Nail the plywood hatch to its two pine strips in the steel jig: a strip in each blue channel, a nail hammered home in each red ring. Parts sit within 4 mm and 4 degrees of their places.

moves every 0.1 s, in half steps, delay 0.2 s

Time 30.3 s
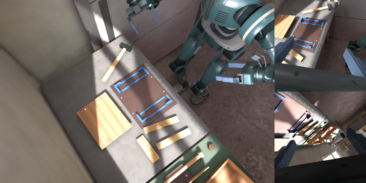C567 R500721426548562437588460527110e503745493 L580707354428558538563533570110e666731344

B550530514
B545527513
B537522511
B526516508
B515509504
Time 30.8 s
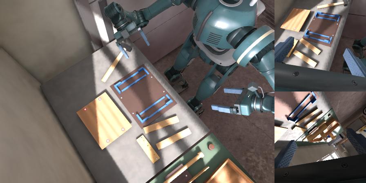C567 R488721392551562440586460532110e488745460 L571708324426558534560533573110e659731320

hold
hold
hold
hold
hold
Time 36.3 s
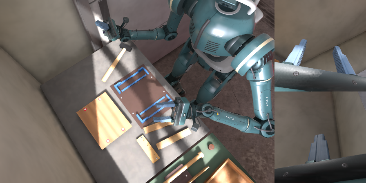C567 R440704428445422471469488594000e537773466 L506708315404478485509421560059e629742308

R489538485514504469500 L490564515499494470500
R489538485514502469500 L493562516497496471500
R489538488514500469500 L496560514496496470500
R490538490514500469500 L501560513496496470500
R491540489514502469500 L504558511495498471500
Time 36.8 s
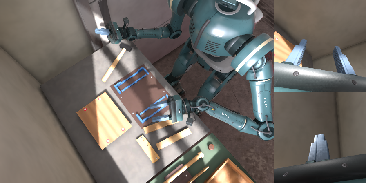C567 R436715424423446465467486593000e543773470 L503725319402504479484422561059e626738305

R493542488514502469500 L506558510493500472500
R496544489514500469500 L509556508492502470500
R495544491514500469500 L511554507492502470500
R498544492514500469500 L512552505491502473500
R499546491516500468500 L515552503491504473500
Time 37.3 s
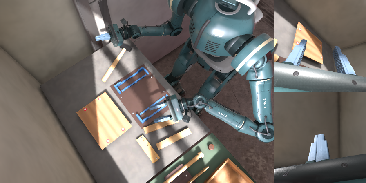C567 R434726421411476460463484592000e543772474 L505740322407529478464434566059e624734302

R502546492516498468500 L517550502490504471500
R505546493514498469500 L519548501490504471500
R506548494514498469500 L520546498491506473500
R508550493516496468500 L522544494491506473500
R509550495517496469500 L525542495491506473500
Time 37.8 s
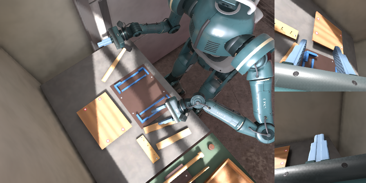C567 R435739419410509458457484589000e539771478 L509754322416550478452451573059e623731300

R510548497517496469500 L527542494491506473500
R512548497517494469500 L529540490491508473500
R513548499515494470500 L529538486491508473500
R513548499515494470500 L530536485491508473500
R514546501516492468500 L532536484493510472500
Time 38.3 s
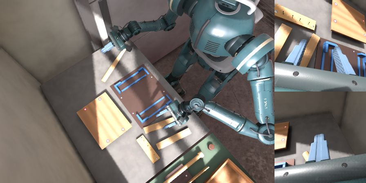C567 R438752418419540458449485584000e532769482 L517765319430568478447471580059e623727299

R515544503516492468500 L535534480496510472500
R516542504515492470500 L535530477496510472500
R516540504515492470500 L539528475496510472500
R516538507514490469500 L541528474496510472500
R515534510512490470500 L540524470498510473500
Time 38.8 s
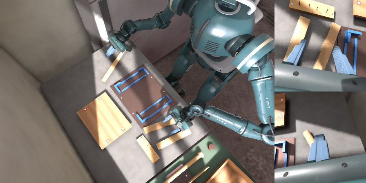C567 R442764419437567460439490578000e524767484 L526774314447582479450490586059e625723297

R515530510511490471500 L540520465502510476500
R513522506508492474500 L534516471502508480500
R510516506505494481500 L525512479501506486500
L512504489
R501502502501498497500
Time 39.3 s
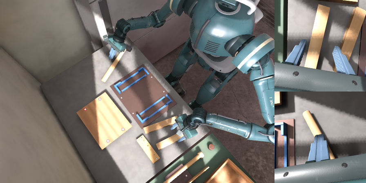C567 R446771421459583462431499573000e517764484 L535779306463591483456499590059e628718296

L500500500500500500500
hold
L500504500500500500496
L494526497
L487550494500500500495
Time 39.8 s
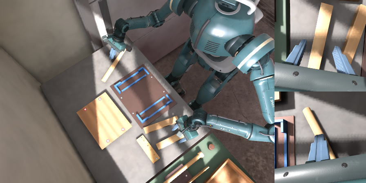C567 R446772421461584462430500572000e516764484 L536779306464592483456500590055e628718296

L484558493498502501500
L487552494
L494530497
L499510498501500502500
hold
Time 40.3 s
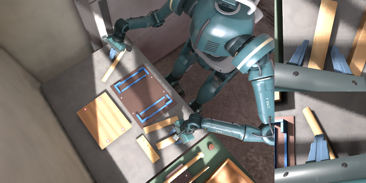C567 R446772421461584462431500572000e516764484 L533792304464591482457500590050e624724297

L500498500500500500460
L498498501500500500460
L498500501500500500460
L500500500500500500462
hold
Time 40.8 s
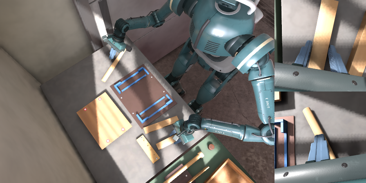C567 R446772421461584462431500572000e516764484 L533792304463591483457500590034e624724297

L500500500
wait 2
L500472500
L499444503
L492430514500498500500
L481436532500496500500
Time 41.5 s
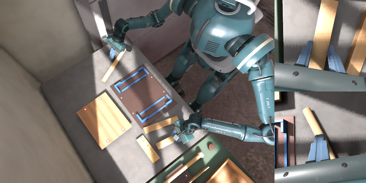C567 R446772421461584462431500572000e516764484 L533786304463591483457500590033e625721297

L469462557500494500500
L461494576500490500500
L456510583500490500500
L454510584500490500500
L456510583500490500500
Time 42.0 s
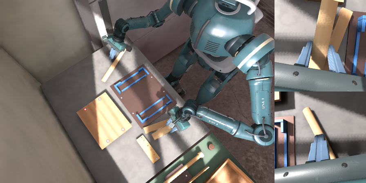C567 R446772421461584462431500572000e516764484 L524778320464591481451499587033e611726298

L456510583500492500500
L456510583500492500500
L457510578500492500500
L467506563500492500500
L478504545
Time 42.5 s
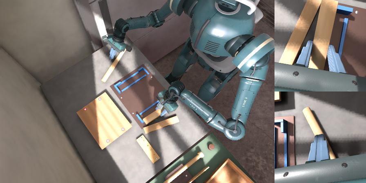C567 R446772421461584462431500572000e516764484 L513781343466592478444499583033e589736307

L486502524501498502500
hold
L500500500500500500500
hold
L500502500
L499514498
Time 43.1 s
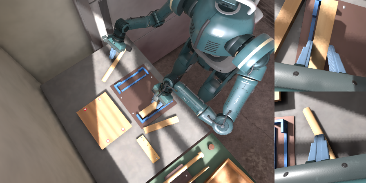C567 R446772421461584462431500572000e516764484 L510782349467592477441499581033e583738311

L499528494498500501500
L498526489
L496518489
L497514490
L500516496
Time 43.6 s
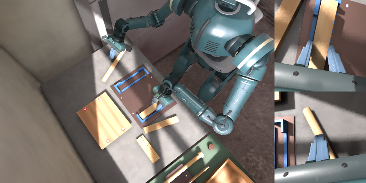C567 R446772421461584462431500572000e516764484 L509786348467591476442500581033e584740312

L501516497
L500516500
L500510500
hold
hold
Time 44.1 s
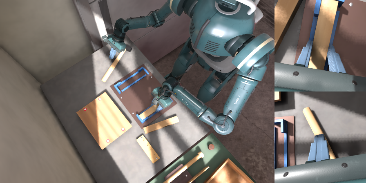C567 R446772421461584462431500572000e516764484 L509791348467591476441499581033e585741312

L502502499500500500515
hold
hold
hold
hold
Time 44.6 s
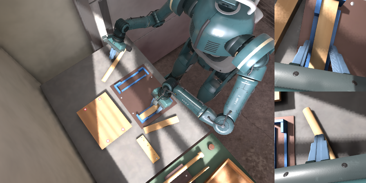C567 R446772421461584462431500572000e516764484 L509791347467591476441499581048e585741312

hold
L500470500
L501442495500502500504
L514442469500512500500
L529458439500522500507
L537480421500528500500
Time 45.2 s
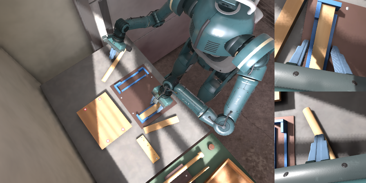C567 R446772421461584462431500572000e516764484 L510782345466591478445500583052e586737308

L539496420502528499500
L533500433502524499500
L524500449500518500500
L513500471500510500500
L504500491500504500503
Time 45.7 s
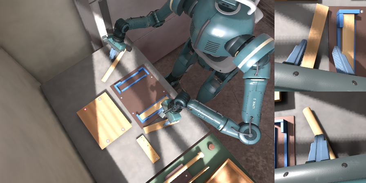C567 R446772421461584462430500572000e516764484 L519779326461591486465499594058e606727298

hold
hold
hold
hold
L495528496500500500494
L490554494500500500490
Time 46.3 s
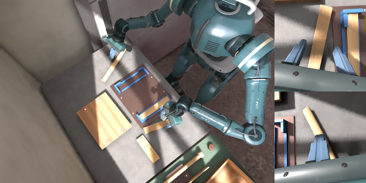C567 R446772421461584462431500572000e516764484 L519779325461591487467499594061e608726298

L489560497
L490550499
L495530499
L499510498
hold
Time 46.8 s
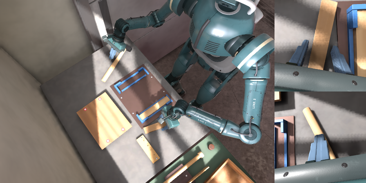C567 R446772421461584462431500572000e516764484 L517792324461591487467500594051e606731300

L500500500500500500460
L500500500500500500460
L500500500500500500460
L500498500500500500463
hold
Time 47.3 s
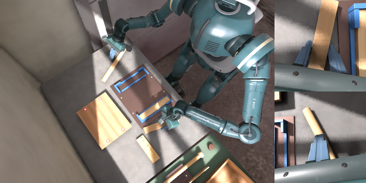C567 R446772421461584462431500572000e516764484 L517792324461591487467500594034e606731300

hold
hold
L500500500
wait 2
L500468500
L498438504
L487428521500496500500
L476440542500494500500
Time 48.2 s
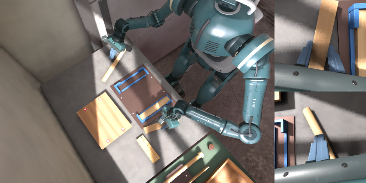C567 R446772421461584462431500572000e516764484 L517787324461591487467499594033e606729299

L462466566500492500500
L452494581499490498500
L447506588497490499500
L446506591498490501500
L446508591501490502500
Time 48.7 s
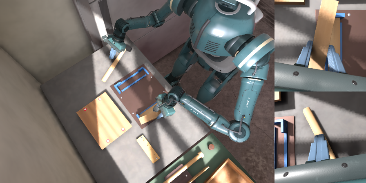C567 R446772421461584462431500572000e516764484 L508778340463591484460500592033e587732306

L448508590501490502500
L448508590500490500500
L448506590500490500500
L448506590500490500500
L448506590501490502500
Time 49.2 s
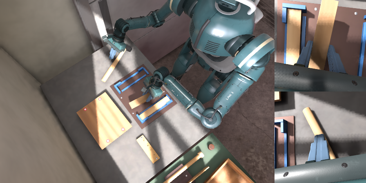C567 R446772421461584462431500572000e516764484 L494780365465591481451500587033e564737325

L448506590501490502500
L450506585501490502500
L459504570500492500500
L472502551500494500500
L485500525
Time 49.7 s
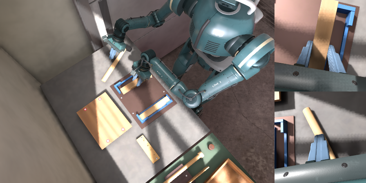C567 R446772421461584462431500572000e516764484 L482782387467592478444499583033e552736344

L495500507
hold
hold
L496516498
L492530498
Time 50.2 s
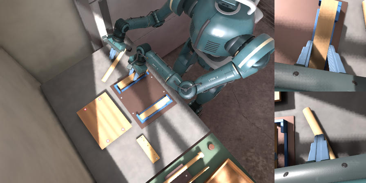C567 R446772421461584462431500572000e516764484 L478782394467592477441499581033e548735352

L486526499
L487516501
L491514501
L495516499500500500500
L496518498
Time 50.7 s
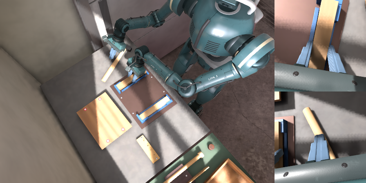C567 R446771421461584462431500572000e516764484 L476788394468592477441500581033e548736355

L499518498
hold
hold
hold
L499502498500500500515
hold
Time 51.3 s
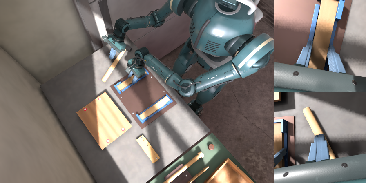C567 R446772421461584462431500572000e516764484 L476791394468592477441500581033e549737356

L499502498
hold
hold
hold
R491502484 L500470500
R483504466502502499500 L500440496500500500496
